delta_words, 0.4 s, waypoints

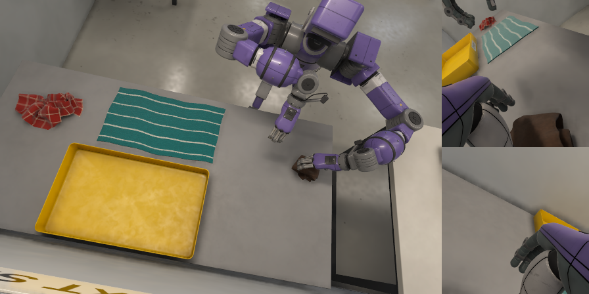R 335 880 410, 0 100 0, -46 0 -89, 44, tips 15 17 124, 21 77 125, 4 76 125, -13 77 121. L 513 1005 325, 0 100 0, 98 0 -19, 96, tips 16 12 123, 21 -106 124, 4 -106 125, -13 -107 122. Base. Camera 1882, 11 93 36, 99 -12 0

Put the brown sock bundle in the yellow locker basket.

R right 0t500500500i500500500m500500500 L right 3 down 57 away 2 cw 1t500500500i500500500m500500500r500500500
